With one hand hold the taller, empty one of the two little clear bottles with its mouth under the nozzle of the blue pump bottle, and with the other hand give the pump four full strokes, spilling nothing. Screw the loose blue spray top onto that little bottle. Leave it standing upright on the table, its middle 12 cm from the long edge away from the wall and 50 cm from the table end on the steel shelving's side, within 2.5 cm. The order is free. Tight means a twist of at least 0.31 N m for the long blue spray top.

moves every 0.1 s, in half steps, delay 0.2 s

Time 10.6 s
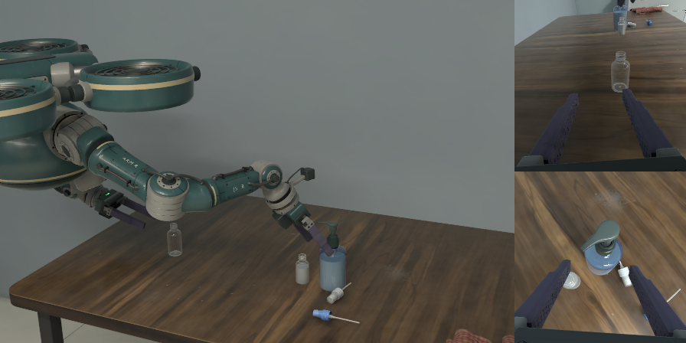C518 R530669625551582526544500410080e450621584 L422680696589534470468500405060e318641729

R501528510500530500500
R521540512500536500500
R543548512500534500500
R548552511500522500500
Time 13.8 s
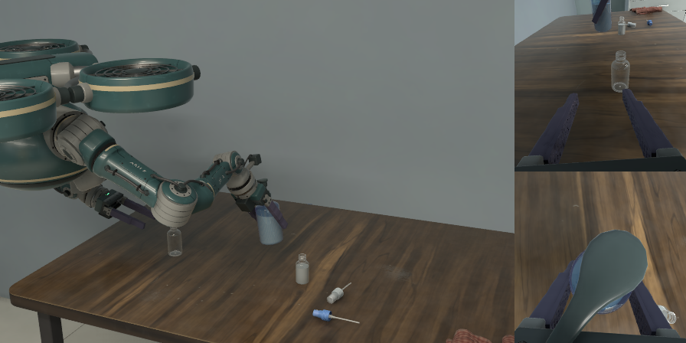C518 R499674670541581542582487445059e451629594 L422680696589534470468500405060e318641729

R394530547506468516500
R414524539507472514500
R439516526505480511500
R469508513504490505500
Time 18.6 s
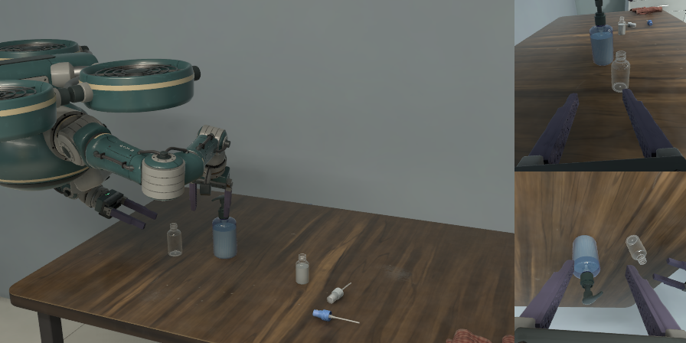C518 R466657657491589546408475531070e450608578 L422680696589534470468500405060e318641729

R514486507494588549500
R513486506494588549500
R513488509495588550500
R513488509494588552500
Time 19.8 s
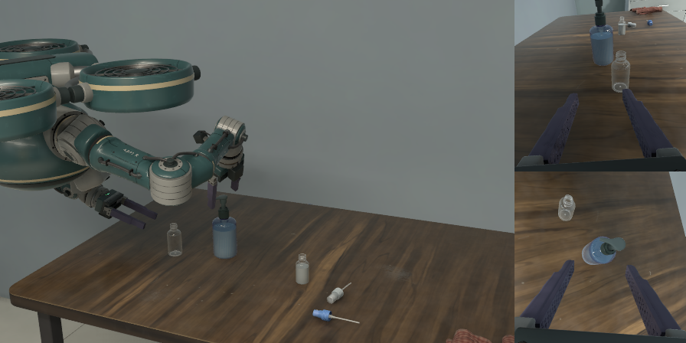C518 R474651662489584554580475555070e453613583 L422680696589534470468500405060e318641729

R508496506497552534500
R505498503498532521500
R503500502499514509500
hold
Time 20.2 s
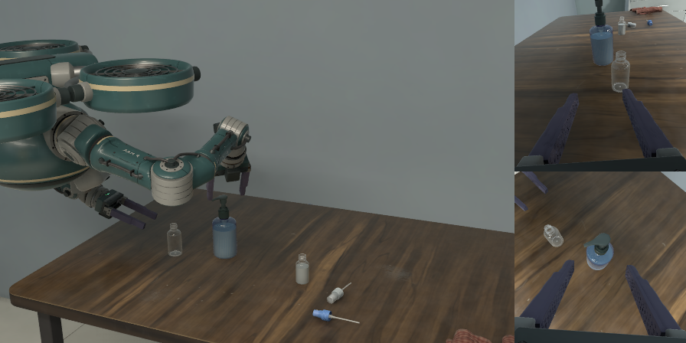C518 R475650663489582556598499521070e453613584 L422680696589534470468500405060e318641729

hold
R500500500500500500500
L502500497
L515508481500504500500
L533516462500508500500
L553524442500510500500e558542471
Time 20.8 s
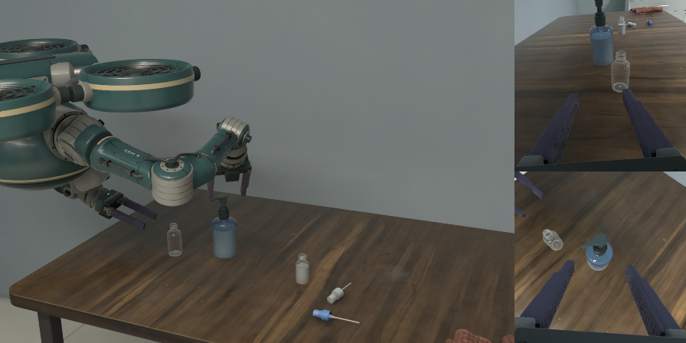C518 R476650663489582556598500520070e453613584 L422680696589534470468500405060e318641729

L565530428500512500500e569548457
L567530432500510500500
L563528449
L554522469502502501500
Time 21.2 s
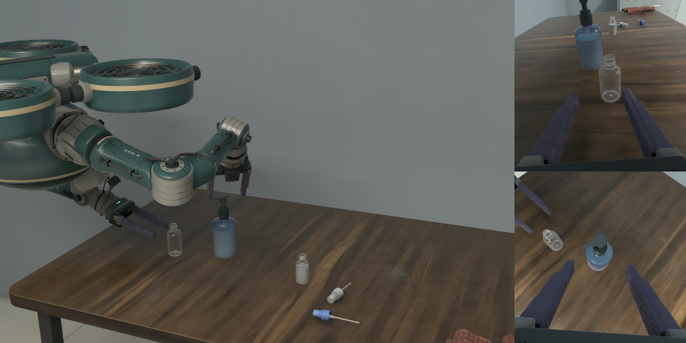C518 R476650663489582556598500520070e453613584 L433685684587534463461500408060e332650722

L542518477e542516473
L524510490e522510481
hold
L500502500
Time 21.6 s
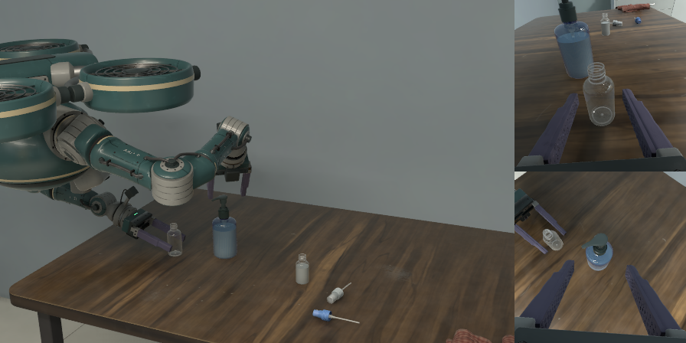C518 R476650663489582556598500520070e453613584 L443689677586534462460500409060e342653717

L500502500500500500495
L500500500
hold
hold
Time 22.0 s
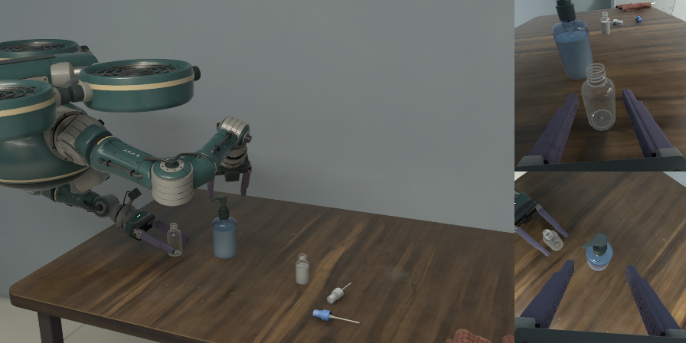C518 R476650663489582556598500520070e453613584 L444690677586534462460500409060e342653717

hold
L500500500500500500495
hold
L500500500500500500495
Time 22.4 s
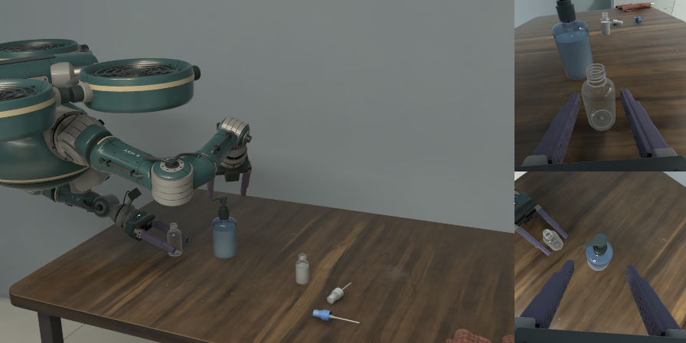C518 R476650663489582556598500520070e453613584 L444690677586534462460500409051e342653717

hold
L500500500500500500495
hold
L500500500500500500495
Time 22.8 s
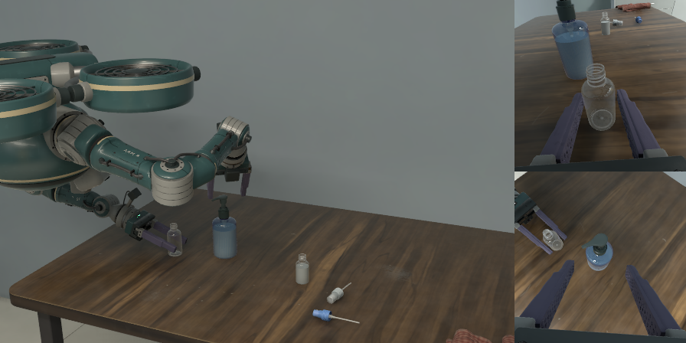C518 R476650663489582556598500520070e453613584 L444690677586534462460500409045e342653717

hold
L500500500500500500495
hold
L500500500500500500495
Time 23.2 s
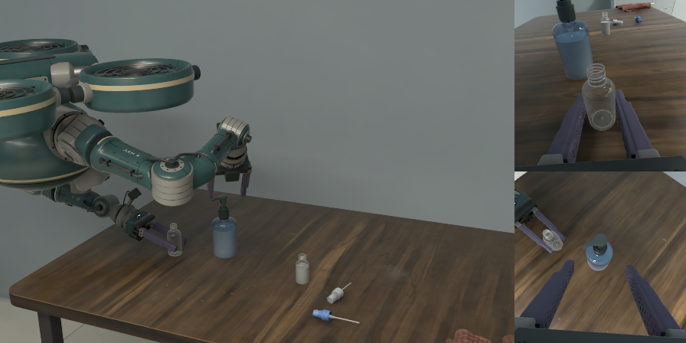C518 R476650663489582556598500520070e453613584 L444690677586534462460500409036e342653717

hold
L500500500500500500505
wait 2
R498502506500500500493 L505484496497502505500
R497504512 L512470489491504511500
R495504518 L526462476480506523500
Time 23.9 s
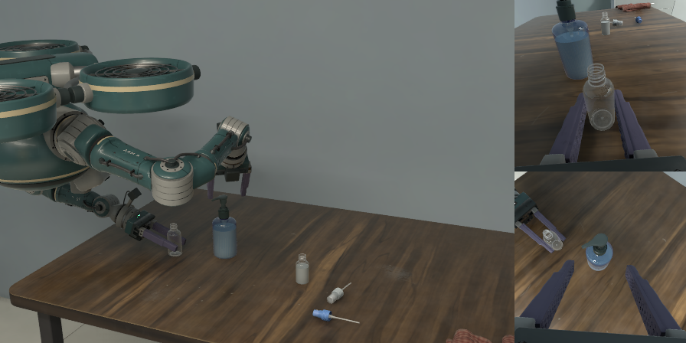C518 R476650663489582556598500520070e453613584 L444689677586534462459500409034e342653717

R496504521 L539460464469510535500
R497506519500500500493 L546456454463514540500
R497506519 L547456452459514543500
R497504515500500500493 L544458452460512541500
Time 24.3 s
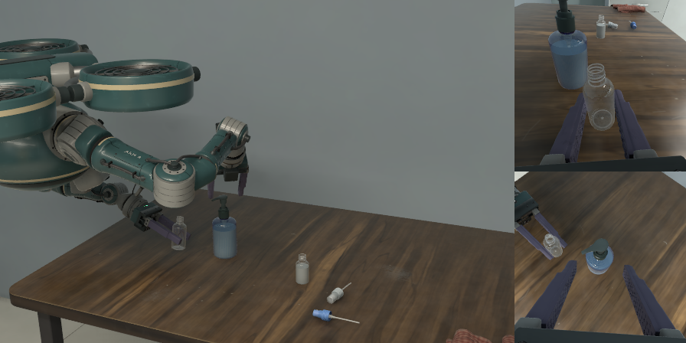C518 R475651667489582556598500520059e454616587 L450682671577542452457478413034e354649720

R497504512 L539460456464512536500
R500502507500500500493 L531466465469510528500
L522474474477506520500
R499500502500500500493 L512486486488502511500
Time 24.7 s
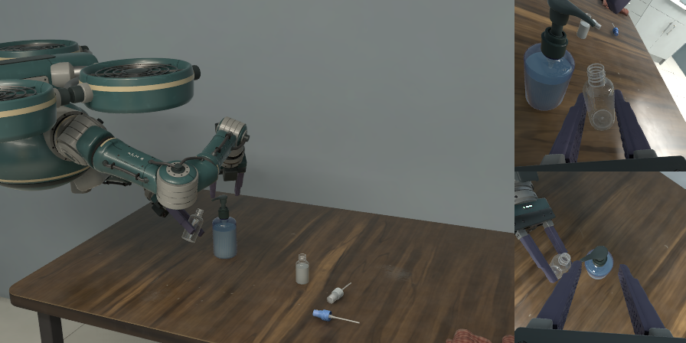C518 R474652670489582556598500520046e455617590 L458674663560546434460446426034e370642718

L503494495495500504500
R500500500500500500493 L500500500
R500500500
R500500500500500500493
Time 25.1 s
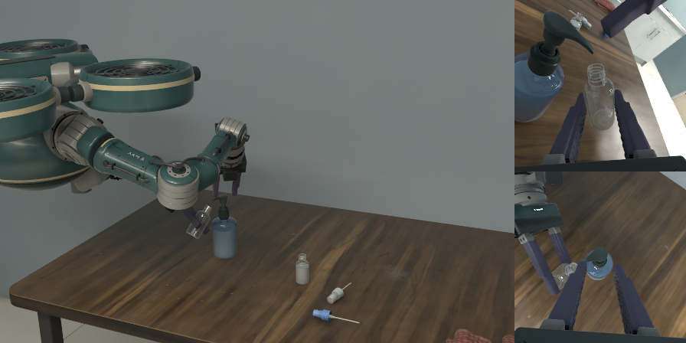C518 R474652670489582556598500520032e455617590 L460671660555544429463437432034e373641716

R500500500
R500500500500500500493
hold
R500500500500500500494
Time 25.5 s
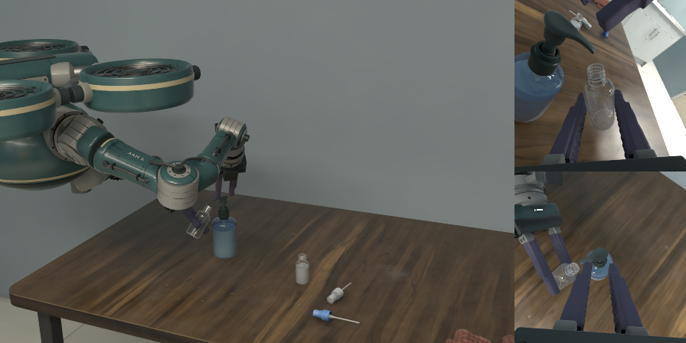C518 R474652670489582556598500520018e455617590 L460671660555544429463437432034e373641716

hold
R500500500500500500497
hold
hold
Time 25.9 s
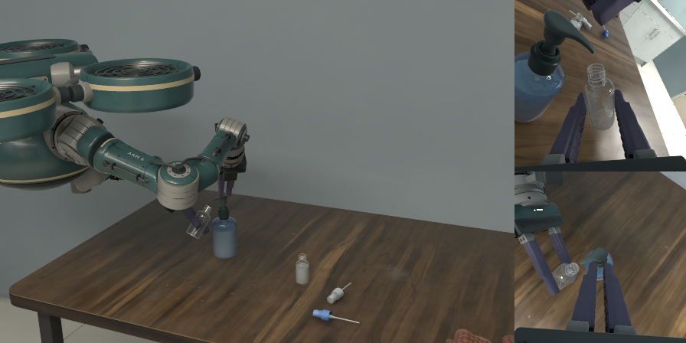C518 R474652670489582556598500520004e455617590 L460671660555544429463437432034e373641716

R497500515 L503494502
R493502532 L508488506
R492506538 L511482509
R492510533 L511482509
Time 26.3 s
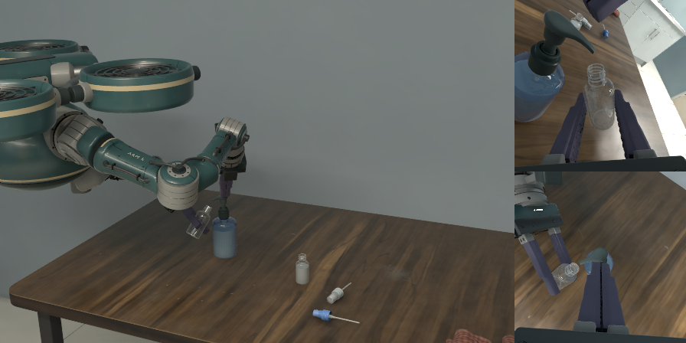C518 R474652672489582556598500520000e456618592 L460671660555544429463437432034e374640716

R497512519 L507488504
R499512509 L503496502
R500510500 L502502501
R499512497 L500504500
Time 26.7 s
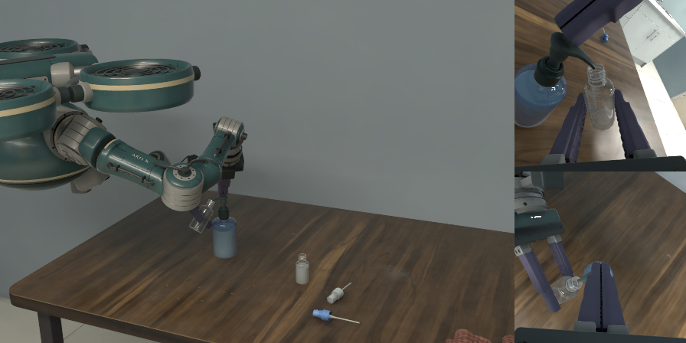C518 R473654678489582556598500520000e456620596 L462668662555544429463437432034e375639717

R499514497 L500506500
R499518497 L500506500
hold
hold
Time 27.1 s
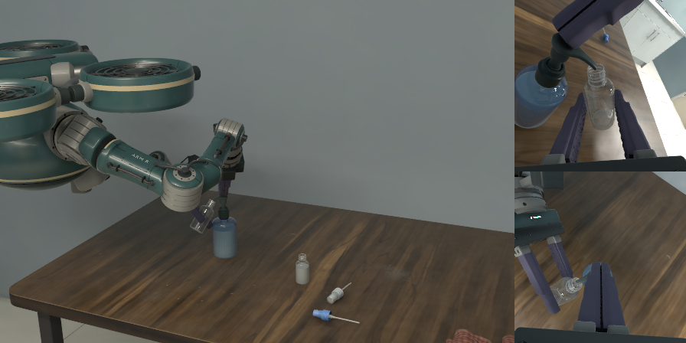C518 R473654678488581557598500520000e456620595 L463669662555544429463437432034e375639716

L497500501
hold
hold
hold
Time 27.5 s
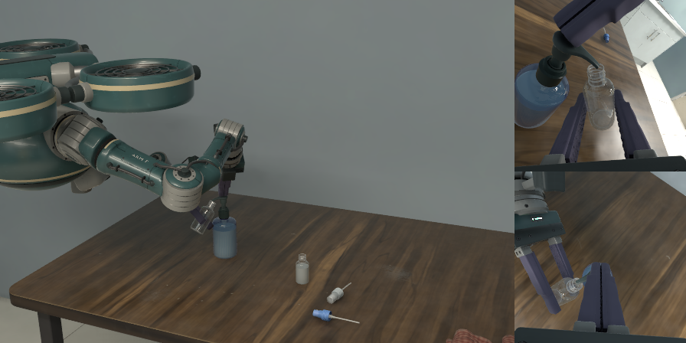C518 R473654678488581557598500520000e456621595 L463669662555544429463437432034e375639716

hold
L496500499
hold
hold
hold
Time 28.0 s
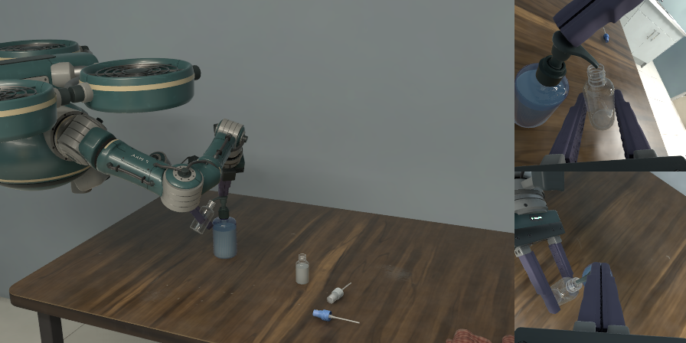C518 R473654678488581557598500520000e456621595 L462669662555544429463437432034e375639716

R498522499 L498498499
R498526499
R498530499
R497530498
R497532498 L497502501
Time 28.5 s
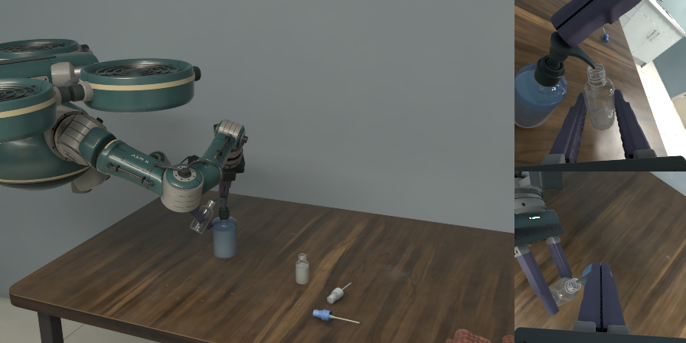C518 R473654678488581558598500520000e456621595 L462669662555544429463437432034e375639716

R497532498 L497504501
hold
hold
hold
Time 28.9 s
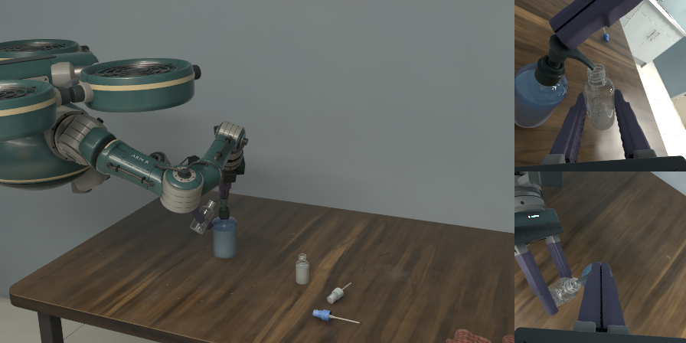C518 R473655678488581558598500520000e456621595 L462669662555544429462437432034e375639716

hold
hold
hold
hold
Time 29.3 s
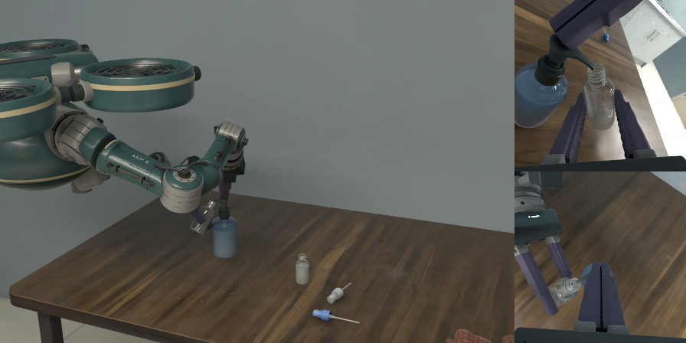C518 R473655678488581558598500520000e456621595 L462669662555544429463437432034e375639716

hold
hold
hold
hold
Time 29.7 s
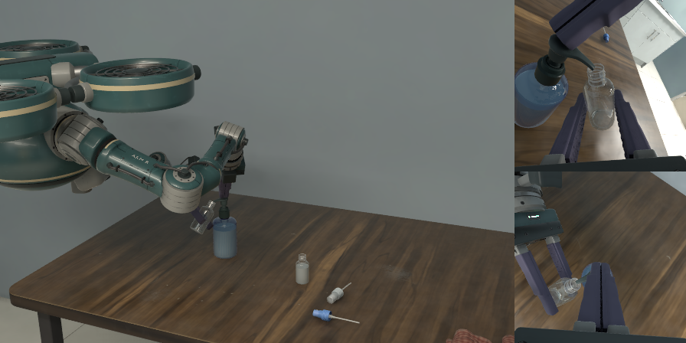C518 R473655678488581558598500520000e456621595 L462669662555544429462437432034e375639716

hold
hold
hold
hold
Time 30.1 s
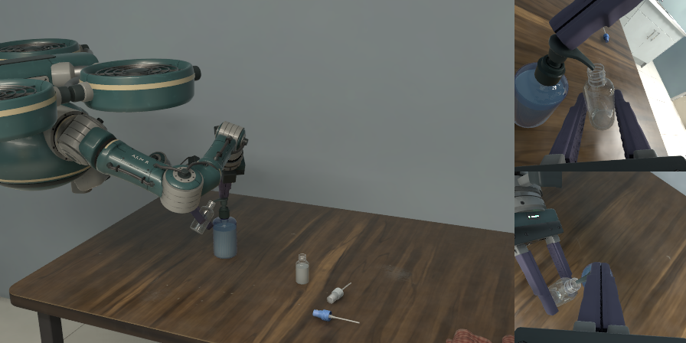C518 R473655678488581558598500520000e456621595 L462669662555544429463437432034e375639716

hold
hold
R497534498 L497506501
R498540496 L497510501
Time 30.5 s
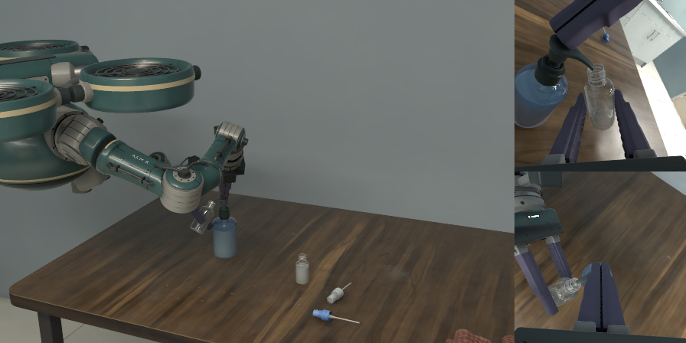C518 R473655678488581558598500520000e456621595 L462669662555544429463437432034e375639716

R496544495 L496510499
R496546495 L496508499
R496544495 L496506499
hold
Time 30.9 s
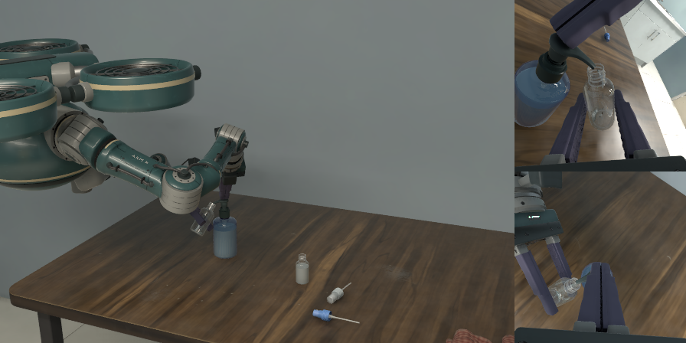C518 R473657678488580559598500520000e455622595 L463670662556544429462437432034e375640716

hold
hold
hold
L496502499
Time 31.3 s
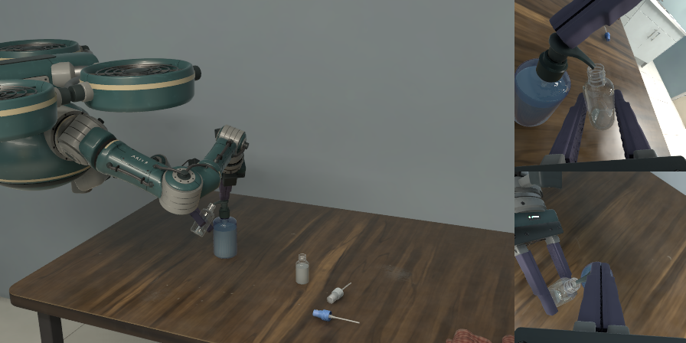C518 R473657678488580559598500520000e455622595 L463671662556544429462437432034e375640715

L494502498
hold
hold
hold
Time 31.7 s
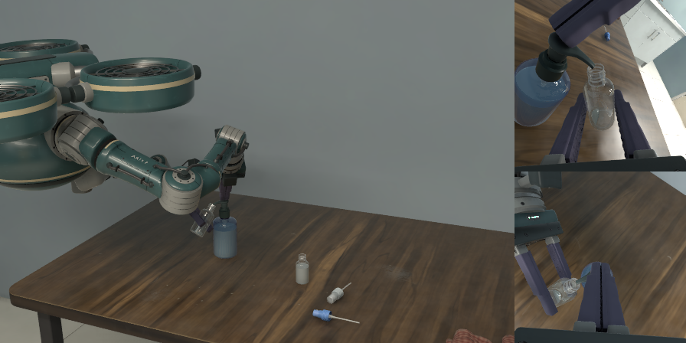C518 R473657678488580559598500520000e455622595 L462671662556544429462437432034e374640716

hold
hold
hold
hold
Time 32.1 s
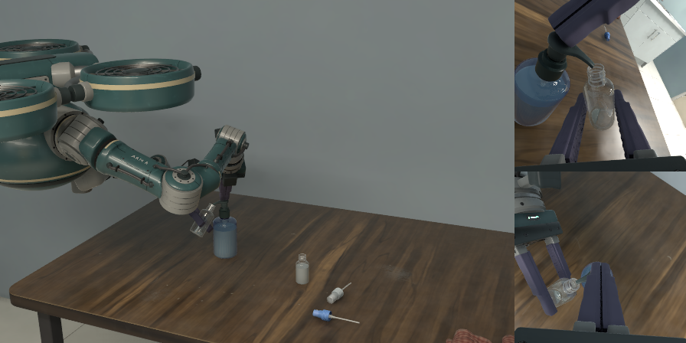C518 R473657678488580559598500520000e455622595 L462671662556544429462437432034e374640716

hold
hold
hold
hold
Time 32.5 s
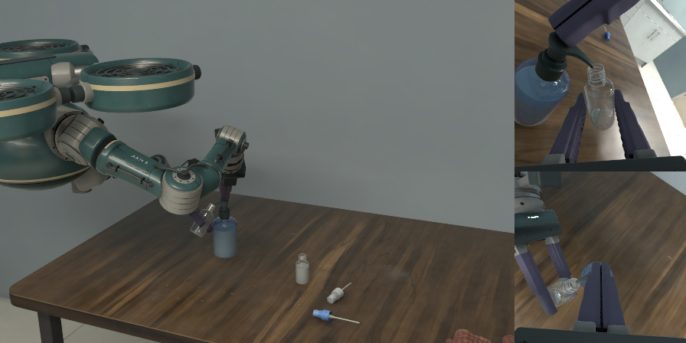C518 R473657678488580559598500520000e455622595 L462671662556544429462437432034e374640716

R495530497 L498496503
R495518497 L499490504
R497508498 L501486503
R498502499 L497488501
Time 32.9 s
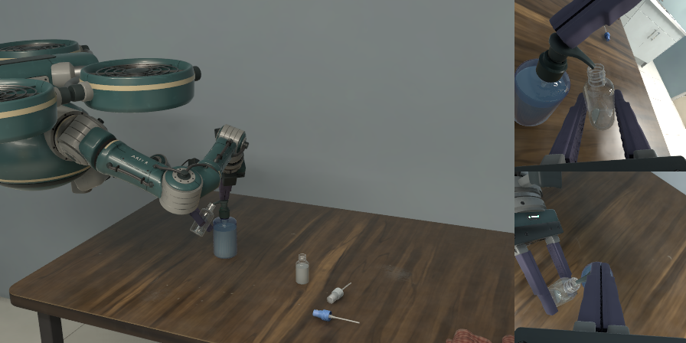C518 R473656678488580558598500520000e455621595 L463670662555544429462437432034e375639716

R498498499 L497492501
R498502499
R500512500
R499522497 L501504498
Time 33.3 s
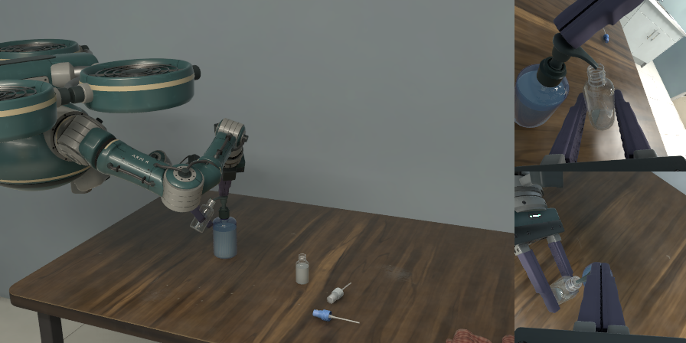C518 R473654678488582557598500520000e456621596 L462668662555544429463437432034e375639717

R498532496 L500508500
R496542495 L498512499
R496546495 L496512499
R496548495 L496510499
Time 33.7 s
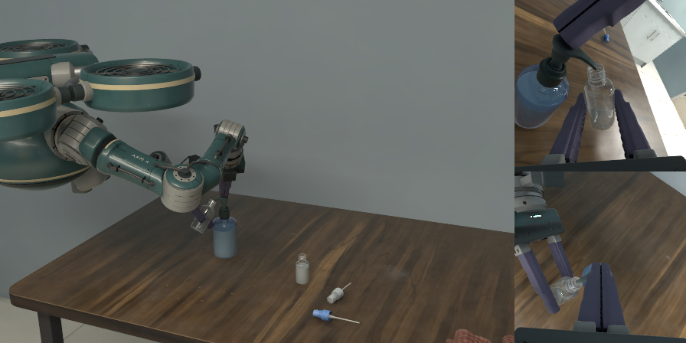C518 R473655678488581558598500520000e456621595 L463669662555544429462437432034e375639716

R494548494 L496510499
R494546494
hold
R496542495
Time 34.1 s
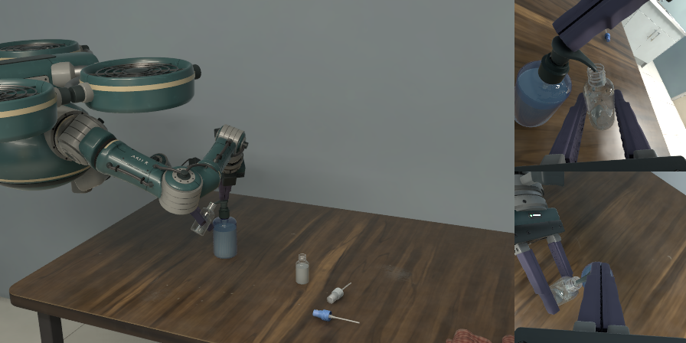C518 R473657678488580559598500520000e455622594 L463670662556544429462437432034e375639716

hold
hold
hold
hold
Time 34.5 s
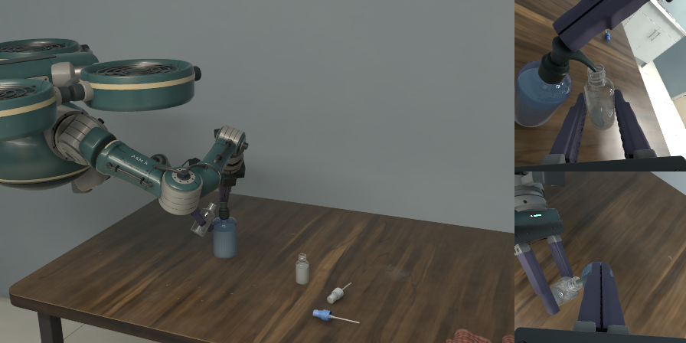C518 R473657678488580559598500520000e455622594 L463671662556544429462437432034e375640716

hold
hold
hold
hold
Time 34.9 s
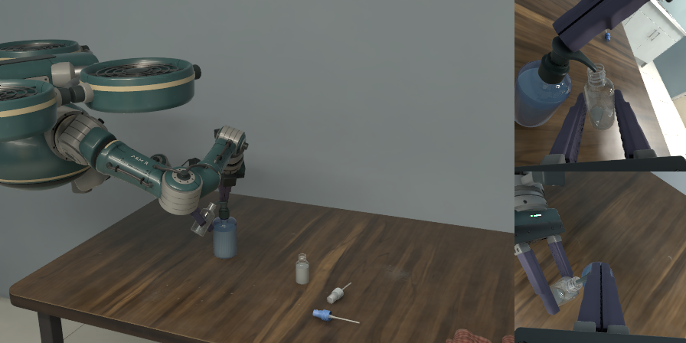C518 R473657678488580559598500520000e455622594 L463671662556544429462437432034e375640716

hold
hold
hold
hold
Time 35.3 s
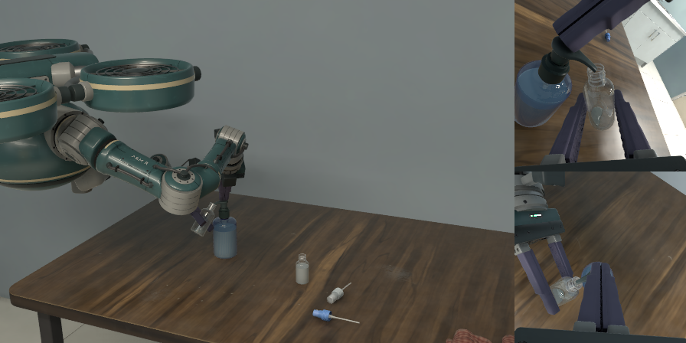C518 R473657678488580559598500520000e455622594 L463670662556544429462437432034e375640716

hold
hold
hold
hold
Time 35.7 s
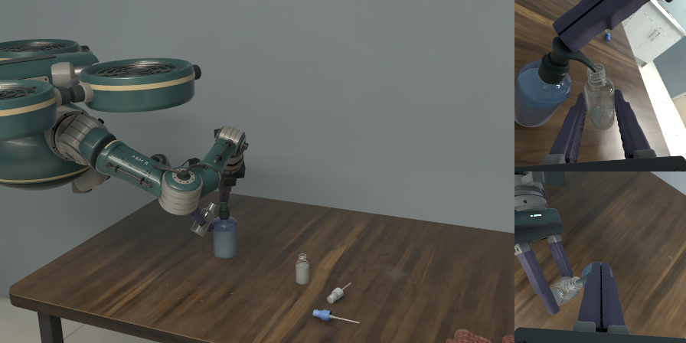C518 R473657678488580559598500520000e455622594 L463670662556544429462437432034e375640716

hold
hold
R496540495
R496530495 L496498499
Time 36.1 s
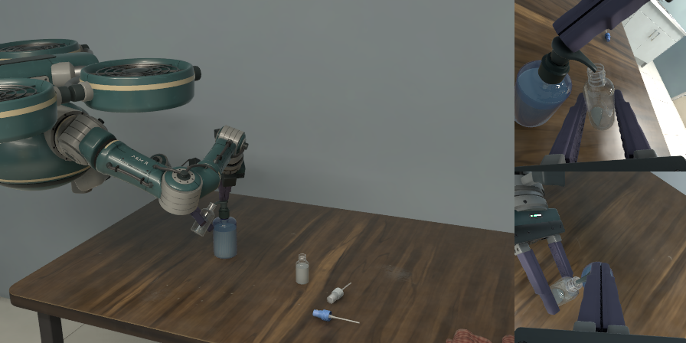C518 R473657678488580559598500520000e455622594 L463670662556544429462437432034e375639716

R497518498 L496492499
R498506499 L496488499
R500500500 L497488501
R500500500 L497492501
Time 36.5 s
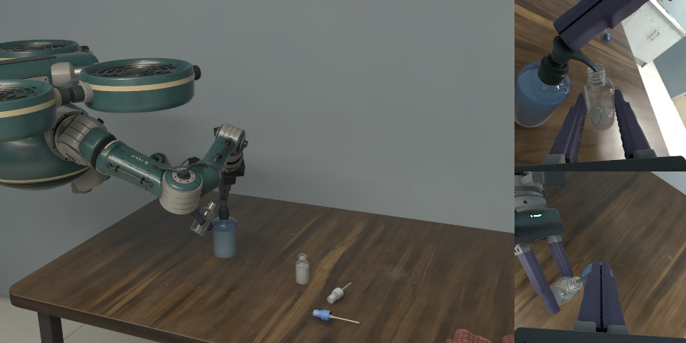C518 R473655678488581558598500520000e456621595 L463669662556544429463437432034e375639716

R500502500
R500512500 L498502499
R499522497 L500506500
R498532496 L500508500
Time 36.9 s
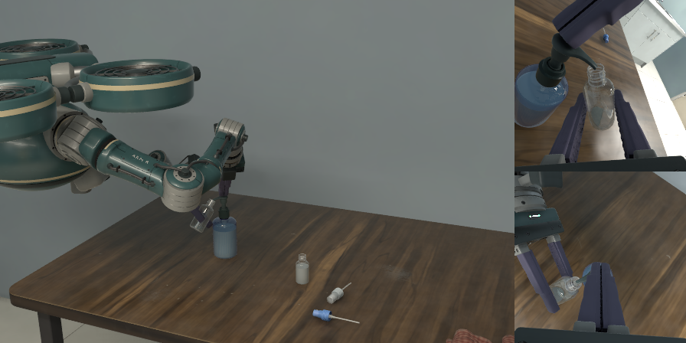C518 R473654678488582557598500520000e456621596 L462668662555544429463437432034e375639717

R496540495 L497510501
R495546497 L496512499
R493548496 L497512501
R493548496
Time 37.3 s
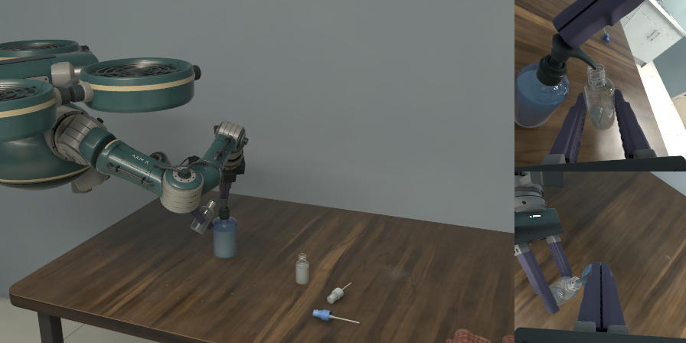C518 R473656678488581558598500520000e455621595 L463670662556544429462437432034e375639716

R493546496 L496506499
R496544495
R496540495
R495530497 L496498499
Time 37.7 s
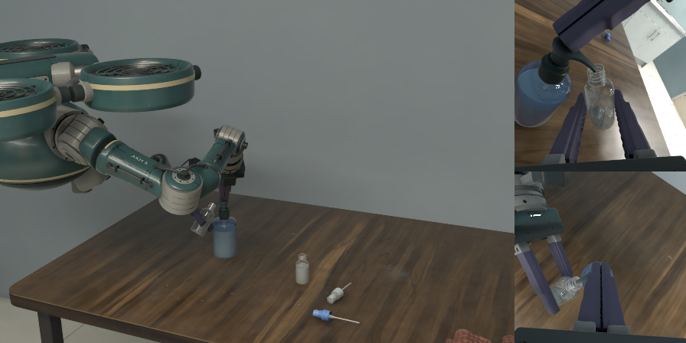C518 R473657678488580559598500520000e455622594 L463671662556544429462437432034e375639716

R497518498 L496492499
R498506499 L497488501
R500500500 L497488501
R500500500 L497492501
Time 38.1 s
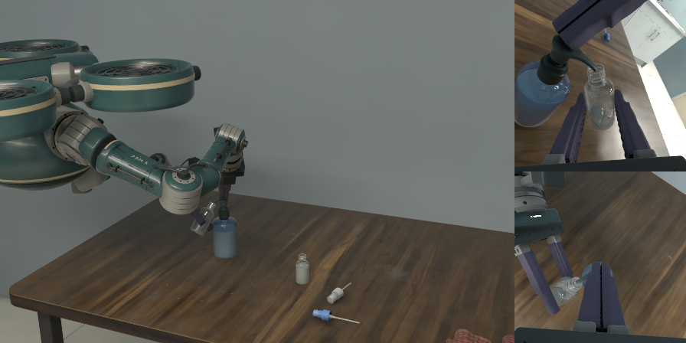C518 R473655678488581558598500520000e456621595 L463669662556544429463437432034e375639716

R500502500
R498512499
R499522497 L500504500
R498532496 L500508500
